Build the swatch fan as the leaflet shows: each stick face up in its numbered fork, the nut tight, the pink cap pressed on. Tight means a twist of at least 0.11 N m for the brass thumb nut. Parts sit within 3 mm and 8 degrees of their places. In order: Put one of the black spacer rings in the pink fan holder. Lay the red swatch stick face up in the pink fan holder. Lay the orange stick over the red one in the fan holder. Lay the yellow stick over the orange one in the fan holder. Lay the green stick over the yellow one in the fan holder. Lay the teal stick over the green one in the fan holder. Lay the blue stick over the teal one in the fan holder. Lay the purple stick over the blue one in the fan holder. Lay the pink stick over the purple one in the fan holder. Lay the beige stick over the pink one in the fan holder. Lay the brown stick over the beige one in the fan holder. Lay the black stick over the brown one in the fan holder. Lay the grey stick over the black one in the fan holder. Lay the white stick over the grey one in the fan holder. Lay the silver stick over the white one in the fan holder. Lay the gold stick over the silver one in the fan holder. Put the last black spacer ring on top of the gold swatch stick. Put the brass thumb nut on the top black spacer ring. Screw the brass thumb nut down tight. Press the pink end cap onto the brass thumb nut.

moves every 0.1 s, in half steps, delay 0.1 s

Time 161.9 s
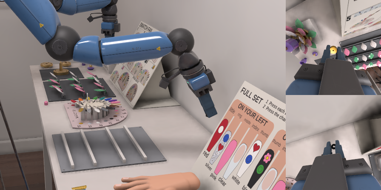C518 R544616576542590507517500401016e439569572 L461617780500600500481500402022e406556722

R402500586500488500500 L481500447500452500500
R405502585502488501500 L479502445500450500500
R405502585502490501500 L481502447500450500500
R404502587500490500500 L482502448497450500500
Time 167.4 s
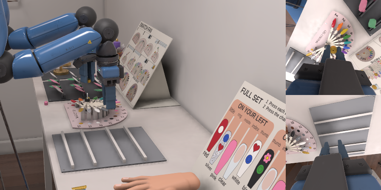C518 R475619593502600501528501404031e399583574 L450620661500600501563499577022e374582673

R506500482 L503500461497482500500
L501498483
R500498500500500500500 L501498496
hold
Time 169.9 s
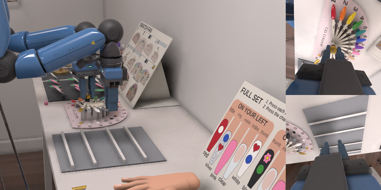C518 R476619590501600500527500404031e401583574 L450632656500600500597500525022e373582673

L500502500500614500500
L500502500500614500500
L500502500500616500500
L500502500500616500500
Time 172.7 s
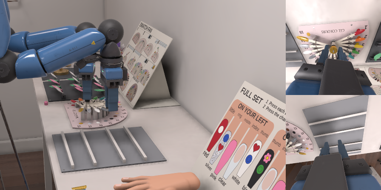C518 R476619590500600500527500404031e401583574 L451632656500600500499500600031e373582673

hold
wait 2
L499500502
hold
hold
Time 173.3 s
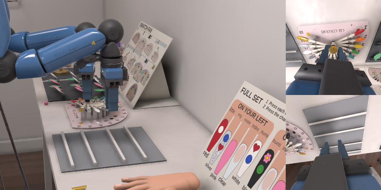C518 R476619590500600500527500404031e401583574 L451632656500600500499500600031e373582673

hold
L498498499500472500500
L498498499500442500500
L500500500500416500500
L500500500500398500500
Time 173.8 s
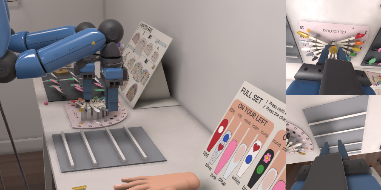C518 R476619590501600500527500404031e401583574 L450632656500600500470500595031e373582673

L500498500500392500500
L500498500500390500500
L499500502500388500500
L499500502500388500500
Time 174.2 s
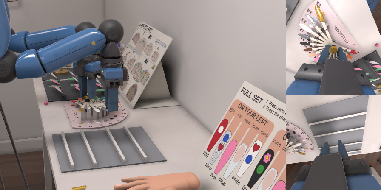C518 R476619590500600500527500404031e401583574 L450632656500600500409500542031e373582673

L500500500500390500500
L500500500500390500500
L500498500500390500500
L500498500500390500500
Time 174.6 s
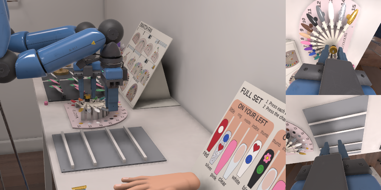C518 R476619590500600500527500404031e401583574 L450632656500600500408500460031e373582673

L498500499500388500500
L498500499500390500500
L500500500500390500500
L500498500500388500500
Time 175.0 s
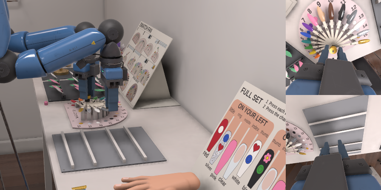C518 R476619590501600500527500404031e401583574 L450632656500600500468500405031e373582673

L500498500500390500500
L500500500500390500500
L500500500500390500500
L500498500500390500500
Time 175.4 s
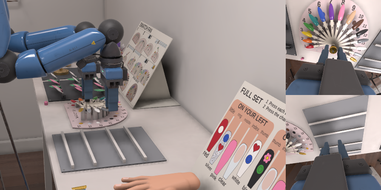C518 R476619590500600500527500404031e401583574 L450632656500600500550500413031e373582673

L500498500500390500500
L500500500500388500500
L498500499498388499500
L498500499498394499500
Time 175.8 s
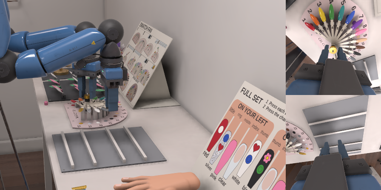C518 R476619590501600500527500404031e401583574 L450632656500600500598500480031e373582673

L499500502500412500500
L499498502500436500469
L500498500500466500500
hold
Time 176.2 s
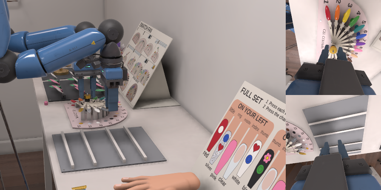C518 R476619590501600500527500404031e401583574 L450632656500600500593500537030e373582673

hold
L500500500500506500500
L500500500500528500500
L500500500500556500500
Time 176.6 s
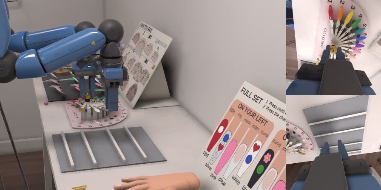C518 R476619590501600500527500404031e401583574 L450632656500600500594500535024e373582673

L500500500500584500500
L500500500500602500500
L500500500500608500500
L500500500500610500500
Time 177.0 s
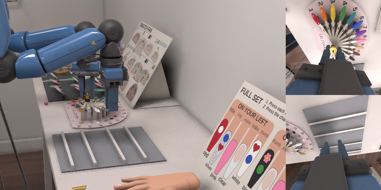C518 R476619590501600500527500404031e401583574 L450632656500600500595500470024e373582673

L498500499500610500500
L498500499500610500500
L498500499500612500500
L498500499500612500500
